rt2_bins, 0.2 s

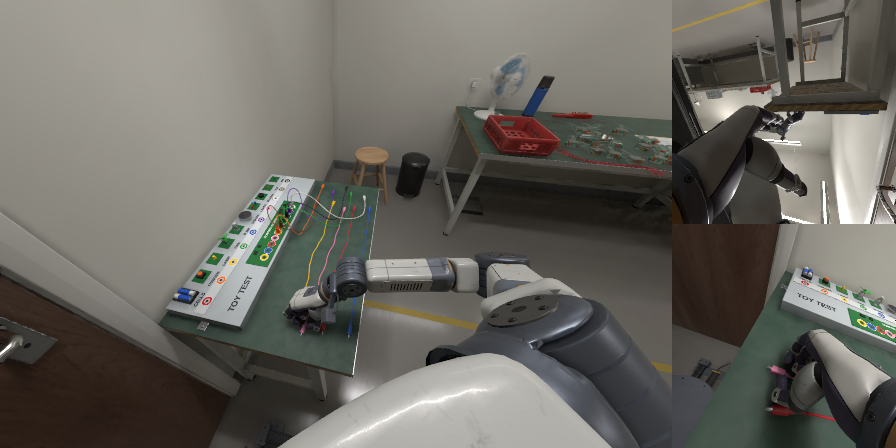R 371 -82 755, -21 23 -95, 73 68 0, 10, tips 17 29 106, 17 65 108, 6 43 74, -10 41 65, -22 39 59. L 92 277 676, 68 -20 70, -24 85 47, 96, tips 15 12 123, 21 -106 124, 4 -106 125, -13 -107 122, -28 -104 102. Base. Head -30 44. Camera 121 -41 1375, 62 -35 -70, -50 -87 0

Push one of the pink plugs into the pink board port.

0 128 129 124 129 129 128 228 128 128 128 128 128 128 128 128 128 128 128 128 128 128 128 128 128 128 128 128 128 0 128 128 128 128 128 128 128 128 128 128 128 128 128 128 128 128 128 128 128 128
